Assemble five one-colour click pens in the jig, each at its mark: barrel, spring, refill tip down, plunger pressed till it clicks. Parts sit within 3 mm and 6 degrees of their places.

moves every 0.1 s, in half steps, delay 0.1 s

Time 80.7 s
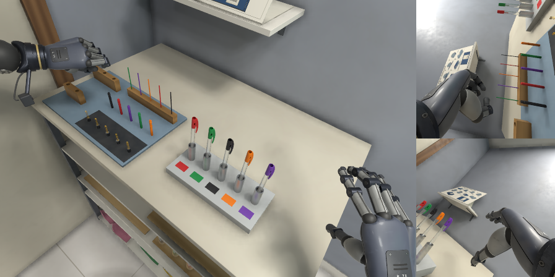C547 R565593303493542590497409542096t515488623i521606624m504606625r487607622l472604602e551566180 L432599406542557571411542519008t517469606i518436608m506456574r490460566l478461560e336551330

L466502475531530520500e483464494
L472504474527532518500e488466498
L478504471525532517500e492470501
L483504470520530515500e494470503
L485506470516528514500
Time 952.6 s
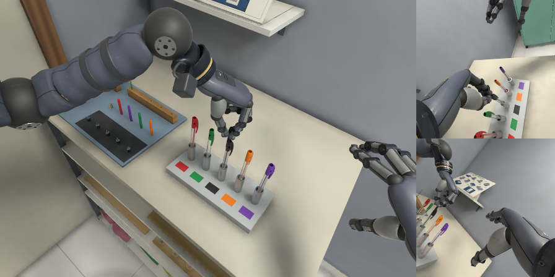C547 R565579301495568573495427568096t515488623i521606624m504606625r487607622l472604602e558542175 L518589339506600497401506488000t515460624i523448625m506444625r490459564l478461558e421580340

hold
hold
L498494500e506502497
L498486500
L500480500
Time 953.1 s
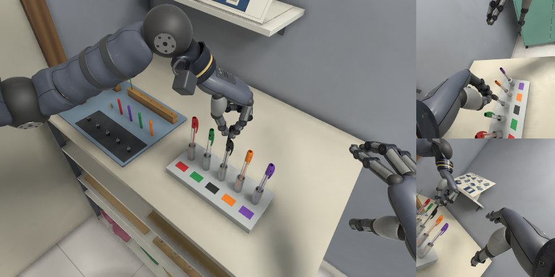C547 R565579301495568573495427568096t515488623i521606624m504606625r487607622l472604602e558542175 L518588339506600497401506488000t515460624i523448625m506444625r490459564l478461558e421580340

L500478500
L500480498
L500482498
L500488500
L500492500
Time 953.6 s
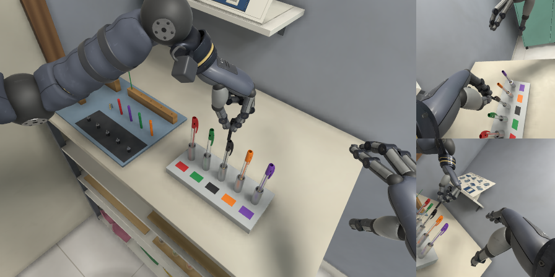C547 R565578301495568573495427568096t515488623i521606624m504606625r487607622l472604602e558542175 L518583339506600497401506488000t515460624i523448625m506444625r490459564l478461558e423578341

hold
hold
hold
L503504504496498501500
L505508505492498503500
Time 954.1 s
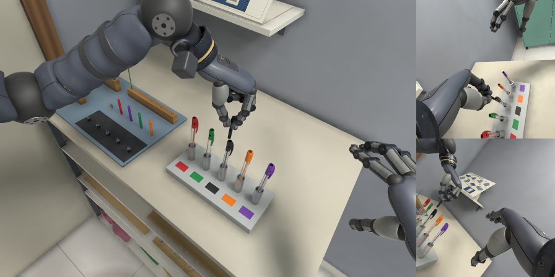C547 R565578301495568573495427568096t515488623i521606624m504606625r487607622l472604602e558542175 L518582339506600496401506488000t515460624i523448625m506444625r490459564l478461558e424578341

L503510504
L500510502498502500500
L500512500
L500512500
L500512498
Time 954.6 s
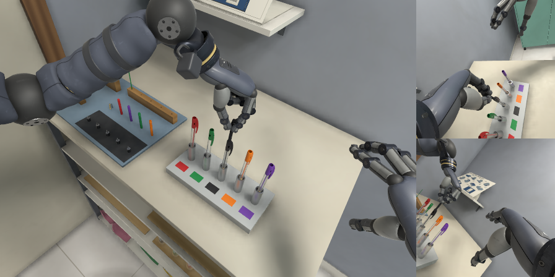C547 R565579301495568573495427568096t515488623i521606624m504606625r487607622l472604602e558542175 L519585339505600493401504488000t515460624i523448625m506444625r490459564l478461558e424578340

L498512498
L498512498
L500512498
hold
hold
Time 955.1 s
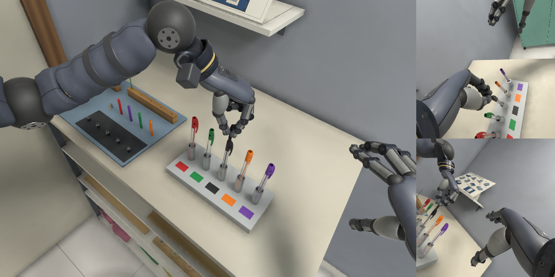C547 R565578301495568573495427568096t515488623i521606624m504606625r487607622l472604602e558542175 L519588339505600493401504488000t515460624i523448625m506444625r490459564l478461558e423580339

hold
L500502500
L500504500
L500506500
L498506500
L498508500
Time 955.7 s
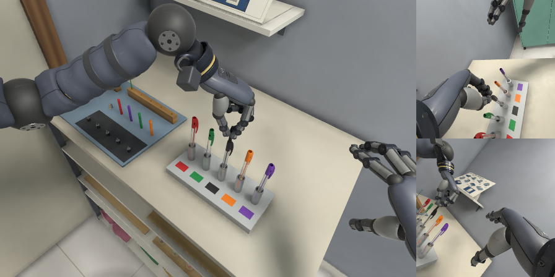C547 R565578301495568573495427568096t515488623i521606624m504606625r487607622l472604602e558542175 L519589339505600493401504488000t515460624i523448625m506444625r490459564l478461558e422580339

L500508500
L500510500
L500510498
hold
hold
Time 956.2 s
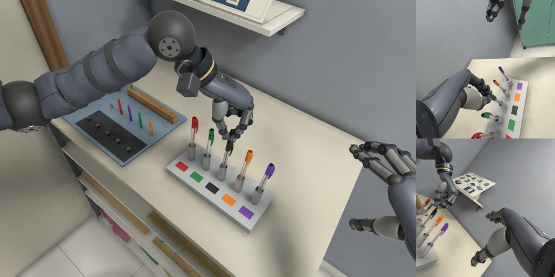C547 R565579301495568573495427568096t515488623i521606624m504606625r487607622l472604602e558542175 L519591339505600493401504488000t515460624i523448625m506444625r490459564l478461558e422581338

hold
L498502500504500499500
L498504498508500499500t500499500
Lt500499500i500501500
Lt500501500i500499500m500499500
Lt500502500i500498500m500497500
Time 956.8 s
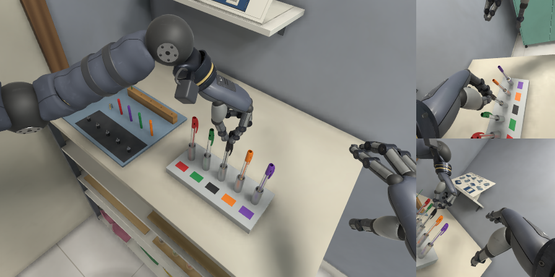C547 R565579301495568573495427568096t515488623i521606624m504606625r487607622l472604602e558542175 L518592338506600497401505488000t515460624i524448625m506444625r490459564l478461558e421581338

Lt500504500i500496500m500496500
Lt500505500i500495500m500496500
Lt500507500i500491500m500494500r500500501l500500501
Lt500506500m500496500
Lm500498500
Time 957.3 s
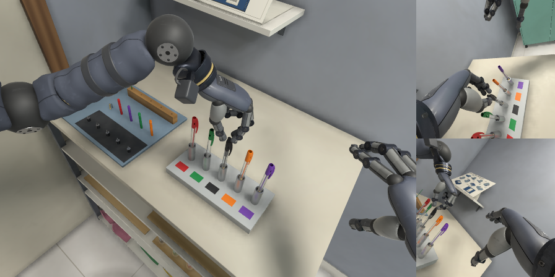C547 R565579301495568573495427568096t515488623i521606624m504606625r487607622l472604602e558542175 L518592339506600496401505488011t515466624i523442625m506439625r490459565l478461558e421581338

hold
Lr500500501l501500501
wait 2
L496488503
L487478510502500500500
L464482528
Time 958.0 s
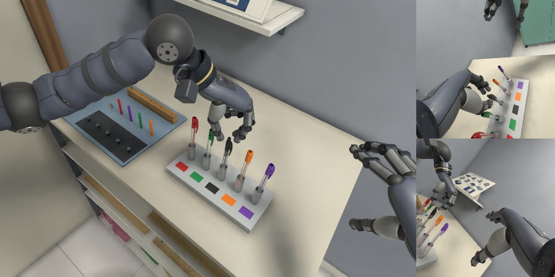C547 R565579301495568573495427568096t515488623i521606624m504606625r487607622l472604602e558542175 L518591339506600496401505488018t515470624i524437625m506437625r490459566l479461560e421581338

L440496547500500502500
L422504560501498504500
L415506567
L413514569502500502500
L415522567503500504500
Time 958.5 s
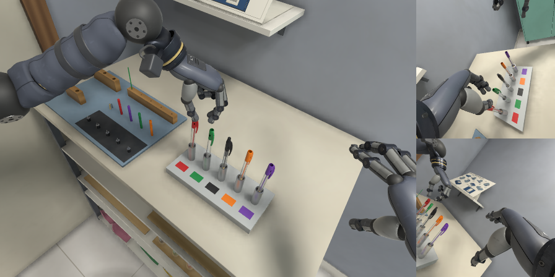C547 R565578301495568573495427568096t515488623i521606624m504606625r487607622l472604602e558542175 L502589351504600498401504487018t515470624i524437625m506437625r490459566l479461560e407580343

L420538562
L426552559501500504500
L430564557
L433570554502500502500
L439568549502500502500
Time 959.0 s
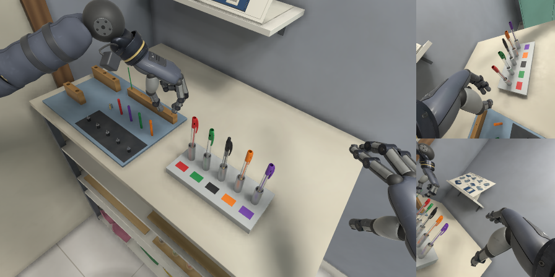C547 R565578301495568573495427568096t515488623i521606624m504606625r487607622l472604602e558542175 L482601368502600499401502487018t515470624i524437625m506437625r490459566l479461560e386579343

L446558542
L460542530500500502500
L475528520
L487514510
L496504503
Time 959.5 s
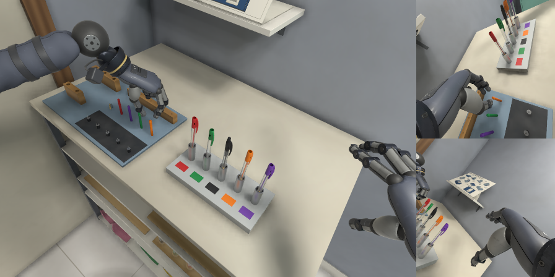C547 R565578301495568573495427568096t515488623i521606624m504606625r487607622l472604602e558542175 L469614378501600500401501488018t515470624i524437625m506437625r490459566l479461560e376580340

hold
hold
L501508496
L503516493
L503528493500500502500
L501534496
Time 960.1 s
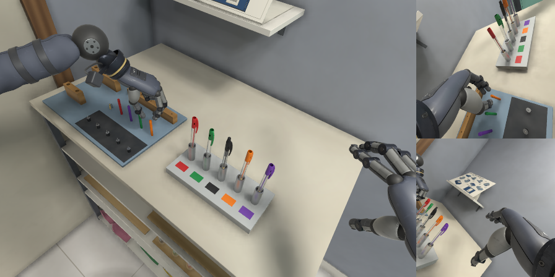C547 R565578301495568573495427568096t515488623i521606624m504606625r487607622l472604602e558542175 L469617378501600500401501488018t515470624i524437625m506437625r490459566l479461560e376580340

L499532496
L500522498
L500512500
hold
hold
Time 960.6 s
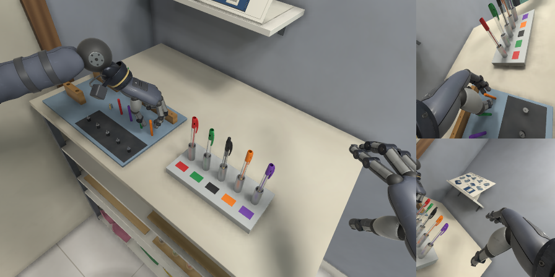C547 R565578301495568573495427568096t515488623i521606624m504606625r487607622l472604602e558542175 L469623378500600500401500488018t515470624i524437625m506437625r490459566l479461560e376582338

Lt500495500i500504500m500504500
Lm500505500
Lt500495500i500505500m500505500
Lt500495500i500505500m500505500
Lt500495500i500505500m500505500
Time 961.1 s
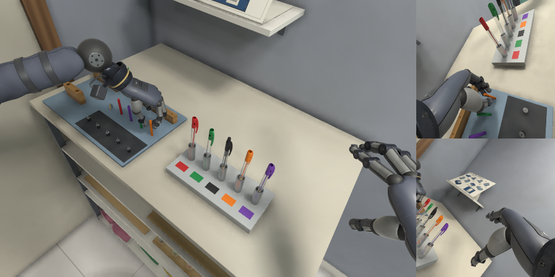C547 R565578301495568573495427568096t515488623i521606624m504606625r487607622l472604602e558542175 L469623377500600500401500488008t515464625i524442625m506442625r490459566l479461560e376582338

Lt500495500i500505500m500505500
Lt500495500i500505500m500505500
Lt500499499i500500499m500500499r500500499l500500499
Lm500499499
hold
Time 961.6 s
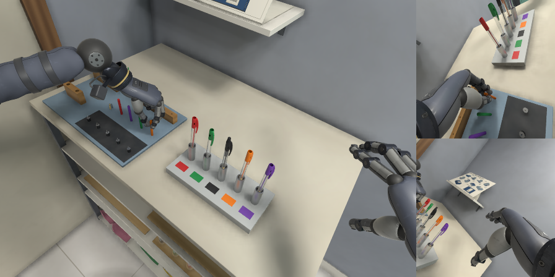C547 R565578301495568573495427568096t515488623i521606624m504606625r487607622l472604602e558542175 L469623377500600500401500488000t515460625i524446625m506447625r490459566l479461559e376582338

Lt500498500i500501500m500501500r500500499l500500499
L500498500
L500484500
L502466498
L513446490
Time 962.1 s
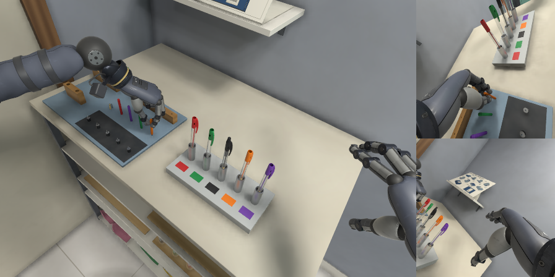C547 R565579301495568573495427568096t515488623i521606624m504606625r487607622l472604602e558542175 L469621377500600500401500487000t515460625i524445625m506446625r490460565l479461558e376582338

L526430482
L542420470
L553414462
L558412457500500498500
L558414457
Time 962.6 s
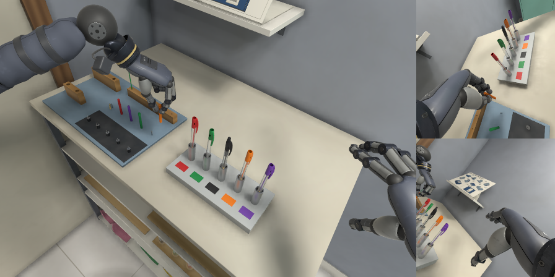C547 R565579301495568573495427568096t515488623i521606624m504606625r487607622l472604602e558542175 L480599369500600501401500487000t515460625i524445625m506446625r490460565l479461558e386578344

L558416455e571488518
L560416455
L569430447502500500500
L578448442
L584468437502500498500
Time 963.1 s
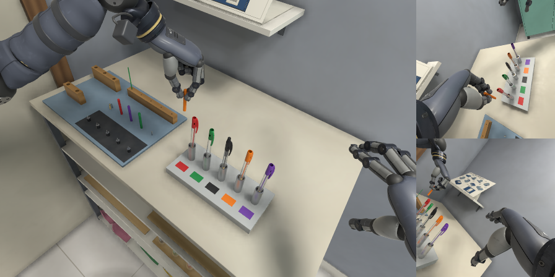C547 R565579301495568573495427568096t515488623i521606624m504606625r487607622l472604602e558542175 L498579356501600501401501487000t515460625i524445625m506446625r490460565l479461558e407574348

L587484435
L589496432
L587500433500500498500
L580506438e563482489
L571512447502500498500e549482491
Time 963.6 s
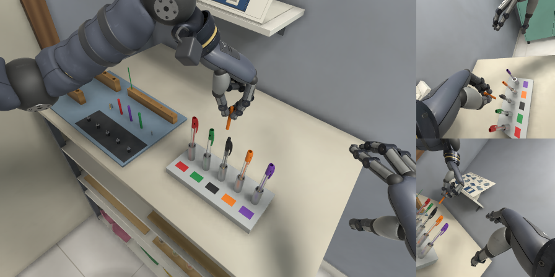C547 R565579301495568573495427568096t515488623i521606624m504606625r487607622l472604602e558542175 L519578339502600502401502487000t515460625i524445625m506446625r490460565l479461558e425573344

L551514464e536492487
L533514475
L514510488
hold
L498500500
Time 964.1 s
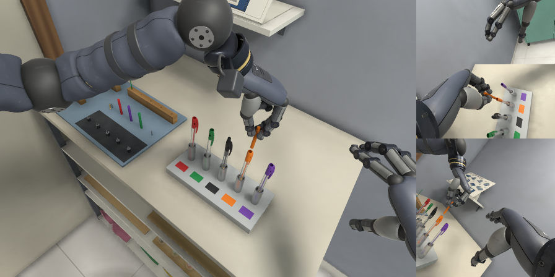C547 R565578301495568573495427568096t515488623i521606624m504606625r487607622l472604602e558542175 L529581332502600502401503487000t515460625i524445625m506446625r490460565l479461558e434570341

hold
L498500500500500498500
L496506501499500496500
L492514501497500492500
L492518501
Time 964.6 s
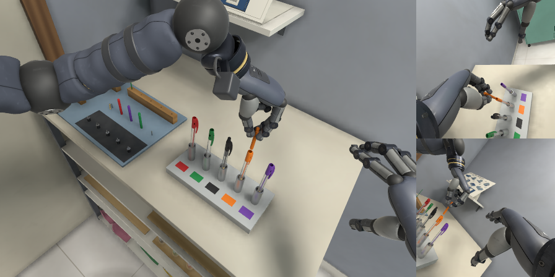C547 R565579301495568573495427568096t515488623i521606624m504606625r487607622l472604602e558542175 L529582332505600502401506487000t515460625i524445625m506446625r490460565l479461558e432572341

L496520501
L502520502
L504522501
hold
L500504500
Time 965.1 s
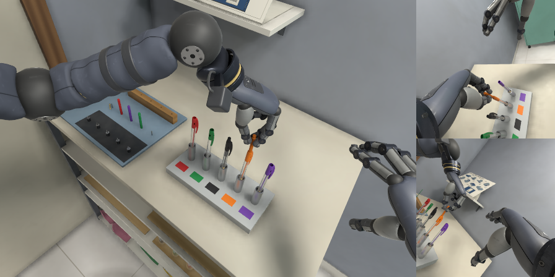C547 R565579301495568573495427568096t515488623i521606624m504606625r487607622l472604602e558542175 L529587332506600501401506487000t515460625i524445625m506446625r490460565l479461558e430575340

hold
hold
hold
L500504500
L500508500
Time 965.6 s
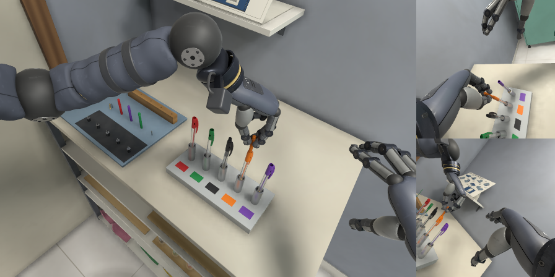C547 R565578301495568573495427568096t515488623i521606624m504606625r487607622l472604602e558542175 L529587332506600501401506487000t515460625i524445625m506446625r490460565l479461558e430575340

L498512500
L498514500
L500516500499500504500
L502516502495500507500
L502510500497500505500t500502500i499499500m500498500
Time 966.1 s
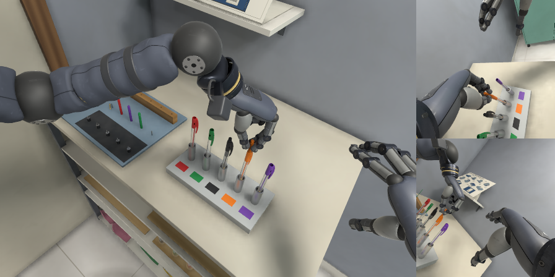C547 R565578301495568573495427568096t515488623i521606624m504606625r487607622l472604602e558542175 L529591332504600500401504487000t515460625i524445625m506446625r490460565l479461558e430576339

Lt500506500i500495500m500494500r500500501l500500501
Lt500509500i501492500m500491500
Lt500508500i500493500l500500501
hold
hold
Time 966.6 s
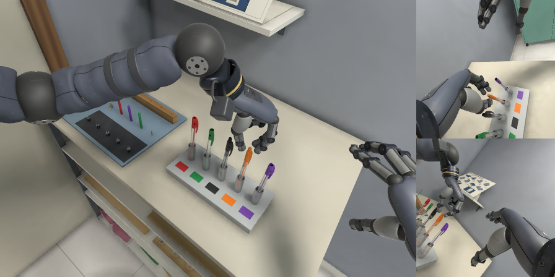C547 R565578301495568573495427568096t515488623i521606624m504606625r487607622l472604602e558542175 L529592332503600499401503487016t514469625i524438625m506438625r490460566l479461559e430576339

hold
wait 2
L496488503
L489478510
L468480527
L444492545500500502500
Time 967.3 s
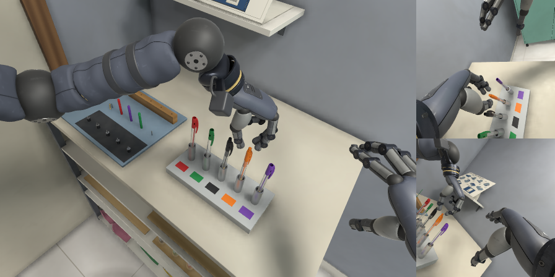C547 R565579301495568573495427568096t515488623i521606624m504606625r487607622l472604602e558542175 L527589334503600499401503487018t515470625i524437625m506437625r490460566l479461559e428575341

L424500558
L414504563
L413506565
L415506565
L417510565500500502500
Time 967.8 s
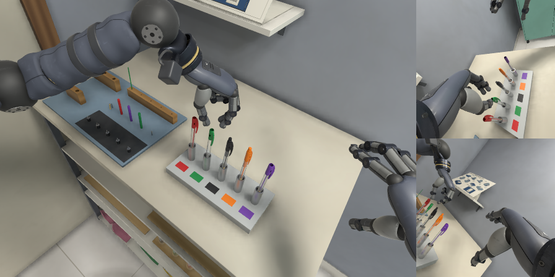C547 R565578301495568573495427568096t515488623i521606624m504606625r487607622l472604602e558542175 L509589348503600499401503487018t515470625i524437625m506437625r490460566l479461559e411576346

L417516565
L417522565
L416530563500500502500
L420538562
L422544560500500502500
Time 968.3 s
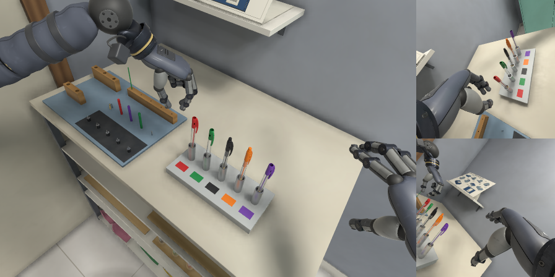C547 R565578301495568573495427568096t515488623i521606624m504606625r487607622l472604602e558542175 L484595367501600500401501487018t515470625i524437625m506437625r490460566l479461559e385574348

L422546560
L422546560
L422546560500500502500
L424544558
L429540553
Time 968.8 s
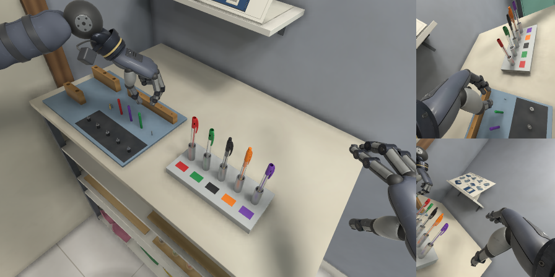C547 R565578301495568573495427568096t515488623i521606624m504606625r487607622l472604602e558542175 L465606382501600500401500487018t515470625i524437625m506437625r490460566l479461559e372572345

L438536548
L455526535
L471518522
L485508510
hold
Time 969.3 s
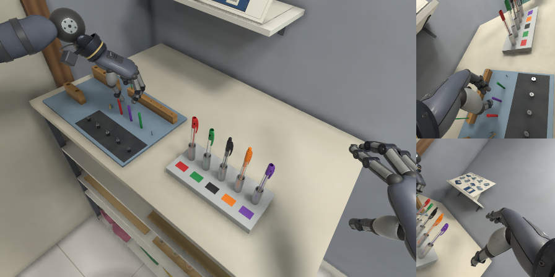C547 R565578301495568573495427568096t515488623i521606624m504606625r487607622l472604602e558542175 L451614393500600500401500487018t515470625i524437625m506437625r490460566l479461559e365570343

hold
L500500500
L500502500
L501508496500502502500
L503516492
L503526493
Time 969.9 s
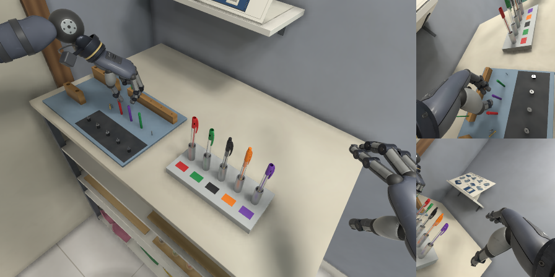C547 R565578301495568573495427568096t515488623i521606624m504606625r487607622l472604602e558542175 L450616393499600500401499488018t515470625i524437625m506437625r490460566l479461559e365570343

L501536494
L499534496
L500524498
L500512500
hold
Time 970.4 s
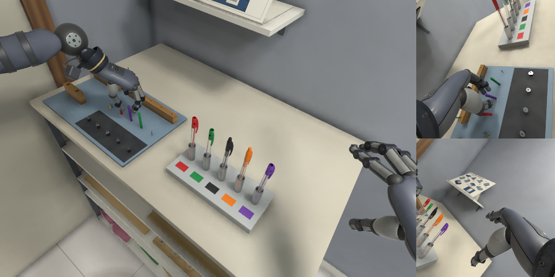C547 R565578301495568573495427568096t515488623i521606624m504606625r487607622l472604602e558542175 L451623392499600500401499488018t515470625i524437625m506437625r490460566l479461559e366573341

hold
Lt500494500i500504500m500504500
Li500505500
Lt500494500i500505500m500505500
Lt500494500i500505500m500505500
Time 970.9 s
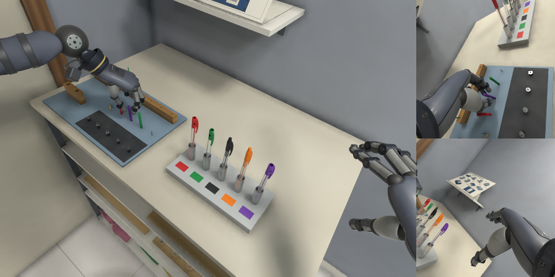C547 R565578301495568573495427568096t515488623i521606624m504606625r487607622l472604602e558542175 L451623392499600500401499488009t515465625i524441625m506441625r490460566l479461559e366573341

Lt500495500i500505500m500505500
Lt500494500i500506500m500505500
Li500505500m500505500
Lt500497499i499501499m500500499
Li499500499r500500499l500500499
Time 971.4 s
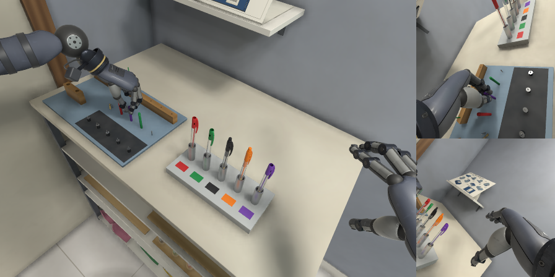C547 R565578301495568573495427568096t515488623i521606624m504606625r487607622l472604602e558542175 L451623392499600500401499488000t515459625i524447626m506447626r490460566l479461559e366573341

hold
hold
L500486500
L502468500
L509444493
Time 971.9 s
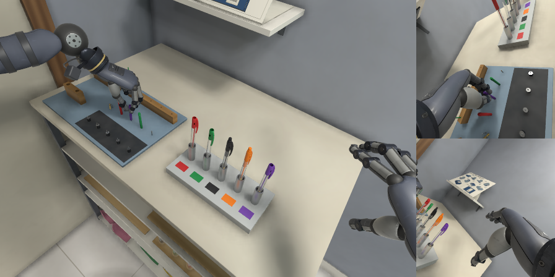C547 R565579301495568573495427568096t515488623i521606624m504606625r487607622l472604602e558542175 L451621392499600500401499488000t515458624i524445626m506445625r491460565l478461558e366572342

L520430485
L536422472
L551420460500500498500
L563430450
L573442445
